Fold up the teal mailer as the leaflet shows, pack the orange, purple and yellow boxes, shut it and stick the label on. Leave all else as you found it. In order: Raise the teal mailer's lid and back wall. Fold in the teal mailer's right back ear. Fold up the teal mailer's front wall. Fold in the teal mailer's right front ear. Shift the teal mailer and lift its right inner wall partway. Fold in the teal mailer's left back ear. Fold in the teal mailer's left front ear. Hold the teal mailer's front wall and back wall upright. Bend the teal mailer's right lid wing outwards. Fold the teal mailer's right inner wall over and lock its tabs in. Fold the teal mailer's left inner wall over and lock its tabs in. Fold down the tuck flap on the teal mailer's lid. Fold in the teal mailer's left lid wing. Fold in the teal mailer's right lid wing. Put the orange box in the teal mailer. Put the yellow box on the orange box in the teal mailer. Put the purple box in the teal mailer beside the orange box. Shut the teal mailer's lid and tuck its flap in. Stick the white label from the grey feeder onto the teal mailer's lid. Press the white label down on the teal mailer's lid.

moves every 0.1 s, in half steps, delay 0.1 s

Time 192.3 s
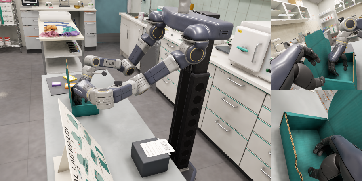C527 R438661517500600500456500410037t515520624i523572625m507573625r490540566l478539560e495635596 L452625477478574563570557457038t515480624i523427625m506427625r490460567l479461559e513618496

L478466487527480495500
Ri501502501m500501501 L472462492527480495500
L466458501529482493500
Rm499502501 L464458505530482495500
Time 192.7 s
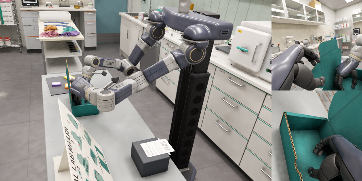C527 R438661517500600501456500410037t515520624i524572625m507572625r490540566l478539560e495635596 L446616475471560574577560481038t515480624i523427625m506427625r490460567l479461559e511615497

Ri500503501 L461456504529480496500
Rt499502501 L461456504527480495500
Ri500504501 L463456503527480495500
L473468502520486496500
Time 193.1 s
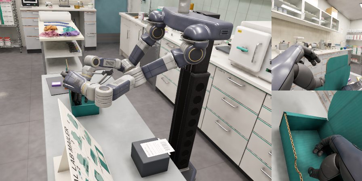C527 R438661517500600500456500410037t515520625i524572625m506573625r490540566l478539560e495635596 L438606476462544581581559506038t515480624i523427625m506427625r490460567l479461559e508611502

L489488502509494498500
Rt499501500
Rm501501500
Ri500504500
hold
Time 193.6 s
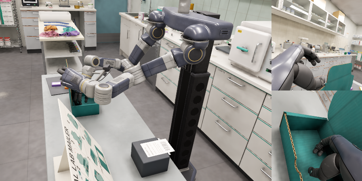C527 R438661517500600501456501410037t515520625i524572626m506574625r490540566l478539560e495635596 L435603476458540582581557514038t515480624i523427625m506427625r490460567l479461559e507610505

hold
L497502500
Ri501504501
Rt499500500
Rt499500499
hold
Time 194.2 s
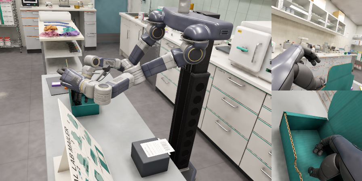C527 R438661517500600501456501410038t516521625i524573625m507574625r490540566l478539560e495635596 L435603476458540582581557513038t515480624i523427625m506427625r490460567l479461559e508610504

R504522502502498499500 L497502508
Rt498501500 L488512535e504502529
Rm499501501 L479524558e508508546
Ri500505501 L476526564
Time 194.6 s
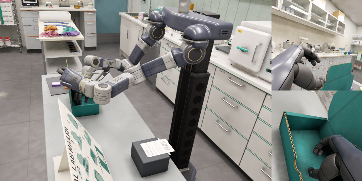C527 R438661517500600500457500410038t516519624i524572625m507573625r490540566l478539560e495635596 L434604480459540582581557513038t515480624i523427625m506427625r490460567l479461559e508610507

L478526559498500501500
Rt497502500 L478524551498500504500
L480522541497502508500
Ri501505501 L490514525493504519500
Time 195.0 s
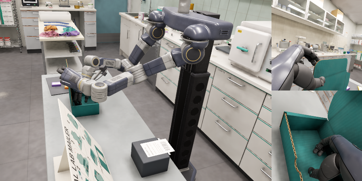C527 R438661517500600500457500410038t515520624i523573625m506573625r490540566l478539560e495635596 L428610493458540582580558513038t515480624i523427625m506427625r490460567l479461559e511613516

L496508511491508529500
Rm500500501 L500506500489508533500
L503506497488508532500
Ri501506501m501500501 L504504499488508532500
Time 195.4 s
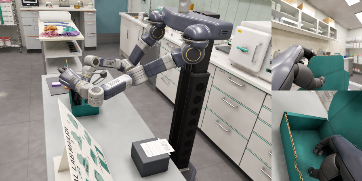C527 R438661517500600500457500410038t515520624i523573625m506573625r490540566l478539560e495635596 L427612496455537581568573505038t515480624i523427625m506427625r490460567l479461559e511614515

L503504500488508532500
L503504500488506532500
Rm500501501 L506502500488502532500e494494484
Rt497503501 L508502501488502532500
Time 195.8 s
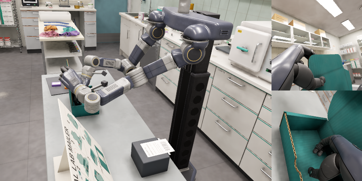C527 R438661517500600500457500410038t516520624i524573625m506573625r490540566l478539560e495635596 L427613496450533580548588494038t516480624i523426626m506427625r490460567l479461559e511615509

L507502502486502533500t498500500i501501500
Rt496503500i501506500 L507504502485500532500
L507504502485500532500t495499500
L508506501482498531500
